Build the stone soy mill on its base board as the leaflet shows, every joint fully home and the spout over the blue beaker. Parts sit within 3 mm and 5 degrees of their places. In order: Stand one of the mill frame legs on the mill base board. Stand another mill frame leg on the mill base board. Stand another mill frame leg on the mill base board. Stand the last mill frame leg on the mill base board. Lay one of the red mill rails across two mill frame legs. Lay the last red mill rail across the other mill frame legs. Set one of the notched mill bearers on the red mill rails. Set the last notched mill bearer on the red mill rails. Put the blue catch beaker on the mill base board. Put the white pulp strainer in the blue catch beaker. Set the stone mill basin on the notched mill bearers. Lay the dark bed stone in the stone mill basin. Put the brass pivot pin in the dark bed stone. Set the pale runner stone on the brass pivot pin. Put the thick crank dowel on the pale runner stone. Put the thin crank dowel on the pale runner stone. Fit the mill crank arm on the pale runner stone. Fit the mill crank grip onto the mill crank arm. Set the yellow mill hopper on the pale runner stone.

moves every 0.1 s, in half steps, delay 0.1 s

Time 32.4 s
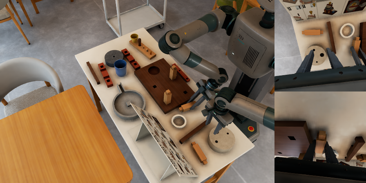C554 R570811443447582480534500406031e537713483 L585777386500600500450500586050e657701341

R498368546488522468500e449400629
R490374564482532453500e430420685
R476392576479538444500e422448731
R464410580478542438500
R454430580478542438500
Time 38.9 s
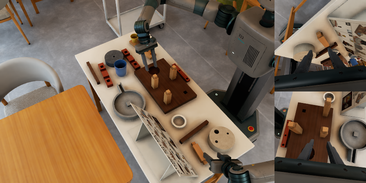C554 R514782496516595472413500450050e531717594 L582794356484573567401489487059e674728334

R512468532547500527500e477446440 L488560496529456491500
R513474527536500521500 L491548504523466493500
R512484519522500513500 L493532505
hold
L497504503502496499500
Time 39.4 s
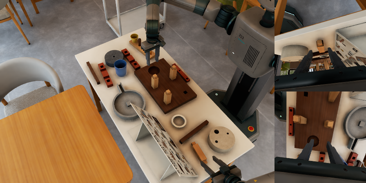C554 R516777502500600499413499450050e528709587 L580805355470561573408500462059e676736334

hold
hold
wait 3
R501500502 L501498504
hold
L501498504
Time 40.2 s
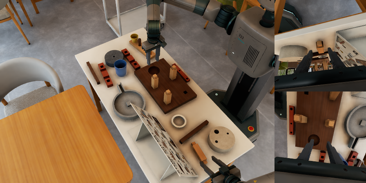C554 R516777502500600500413500450050e528709586 L579805355469561573408500461059e676736334

L501498504
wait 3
L493510520
L483524539
L477538556e476516505
L474544561e470518505
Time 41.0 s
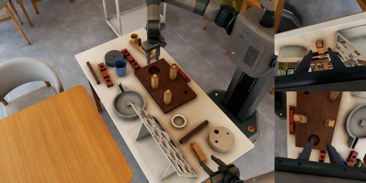C554 R516777502500600500413500450050e528709586 L577808360469561573408500461059e675737334

L478540555
L483534545
L490522530
L496510517
hold
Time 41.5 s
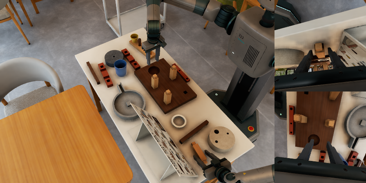C554 R516777502500600500413500450050e528709586 L574815368469561573408500461059e672740335

hold
hold
L500498500500500500460
L500498500500500500460
L501498502500500500460
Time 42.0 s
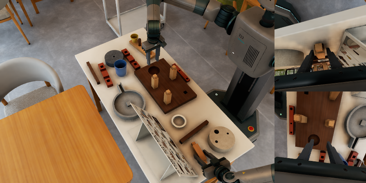C554 R516777502500600500413500450050e528709586 L574815368469561573408500461032e671740335

L503498501500500500490
L503498501500500500490
L503498501500500500490
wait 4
L501474504496502501500
L501448508491506504500
L500418528479514508500
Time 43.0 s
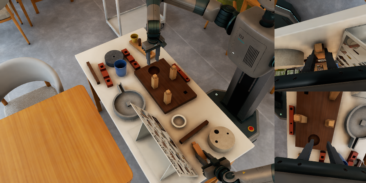C554 R516777502500600500413500450050e528709586 L574812368469562572408499462032e672738335

L501404553468524512500e504424494
L499402586456532515500
R501500504 L498412608449538517500
L497426621445540519500
L497440625443540520500
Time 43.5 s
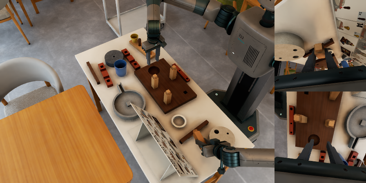C554 R516777502500600500413500450050e528709587 L573795384476579557403482484032e672722334

L495452626443542520500e425406522
L494460624441542520500e406398534
L493466622441542520500e389396547
L493472622441542520500e374396563
L495476620441542520500
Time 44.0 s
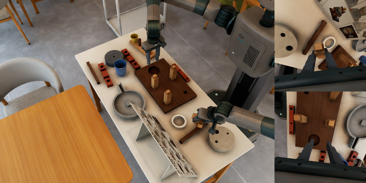C554 R516777502500600500413500450050e528709587 L572788409476593528407470522032e654702341

L493478621441542520500
L492482623441542520500
L490484626443542520500
L490488630443542520500e333426669
L489492633441540520500e333442695
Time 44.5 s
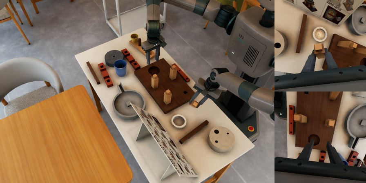C554 R516777502500600500413500450050e528709587 L569785433468595498423475558032e623684365

L487498640442540522500e333492701
L488506642444540521500e338556693
L490516635450536519500e358586683
L490524619457532516500e389576673
L494534590468524512500
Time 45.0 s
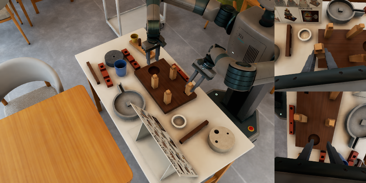C554 R516777502500600500413500450050e528709586 L567787459452584474443493582032e592690403

R504496499 L498538561478518509500
L500528532487510505500
hold
L501504504
hold
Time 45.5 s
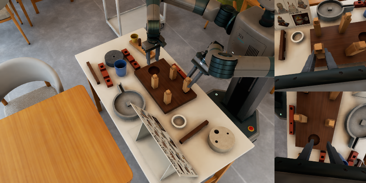C554 R516777502500600500413500450050e528709586 L566792467447579470450500587032e586695417

hold
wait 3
L503498497
hold
hold
L504498499
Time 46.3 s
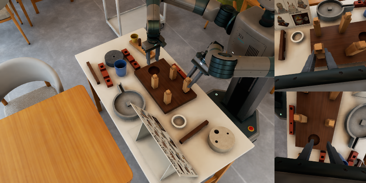C554 R516777502500600500413500450050e528709586 L566792467447579470450500587032e586695417

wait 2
L504502499499500503500
L504506500
L504510500
L504512500
L502512499
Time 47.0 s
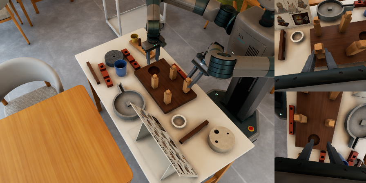C554 R516777502500600500413500450050e528709586 L566794467446579469450500587032e585696418

L502514499
L502514499
L504514500
L504514500
L503512501
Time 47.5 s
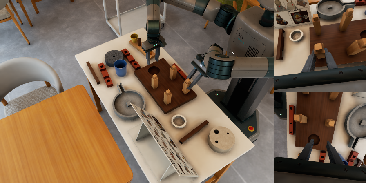C554 R516777502500600500413500450050e528709586 L566797467446579469450500587032e585699419

L502512499
L502514499
L504514499
hold
L502498499
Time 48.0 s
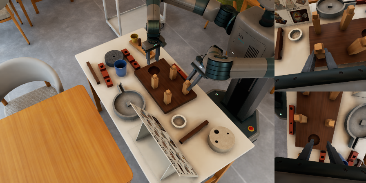C554 R516777502500600500413500450050e528709586 L566799467446578469450500587032e584700419

L502498499
hold
hold
hold
hold
R486498520 L504498499500500500510
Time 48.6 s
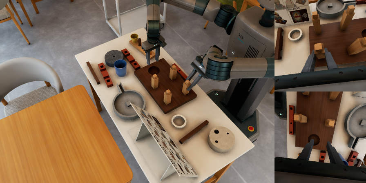C554 R516777502500600500414500450050e528709586 L566799467446579469450500587032e584700419

R467498543500500500505 L502498499500500500519
R444500571
R426504593500500500508 L503496501
R412510606 L513482506
R405518616501500502505e532524561 L527462513
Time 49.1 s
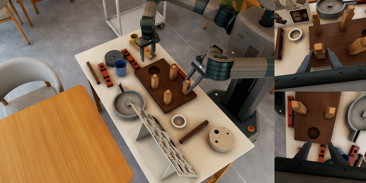C554 R505778515500600499414500450063e532713596 L566798467447579469450500587051e584700419

R402528619e532522556 L543438522
R403540621 L554422522502500499500
R407556615 L559408492503500492500
R416570605 L557404453508498486500
R433584583 L549418404513498478500
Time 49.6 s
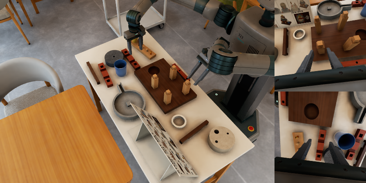C554 R486787538500600499414500450068e538718606 L576784468449581470450500587051e588690416

R450588560503500501500 L540440369516498475500
R469582537 L532462349518498469500
R484566519 L528476339518498468500e645508269
R495542508 L525486336519500467500e664524285
R500520504 L523492337519500467500
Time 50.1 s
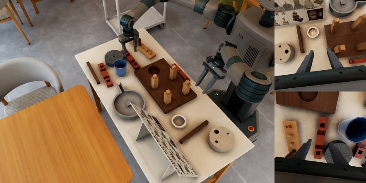C554 R479802546501600500414501450068e538723606 L581775440466592480450500586051e612686373

L519498336519498467500
L516500335519498467500
L514504336518498468500
L513506339516500470500e628546421
L512506352514500475500
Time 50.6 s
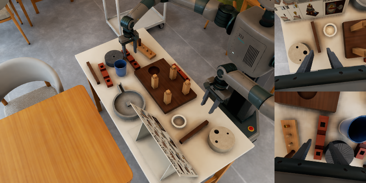C554 R479803547500600500414500450068e538723607 L584776408489599493449500586051e644696346

L510506370512500480500
L509506394509500484500
L506506421506500489500
L504502449
hold
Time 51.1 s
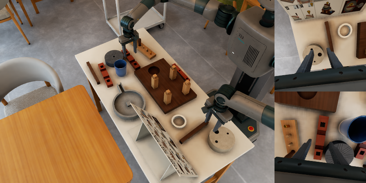C554 R479803547500600500414500450068e538723607 L585777387500600501449499586051e656702340

hold
hold
L502500499
hold
hold
hold
R504496499
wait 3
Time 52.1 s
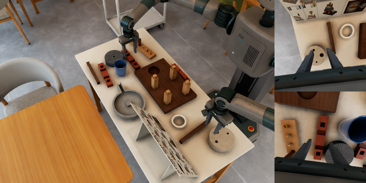C554 R479803547500600500414500450068e538723607 L585777386500600500449500586051e657702340

R502518499
R502538499
R502558499
R500564500
R500558500e492514490
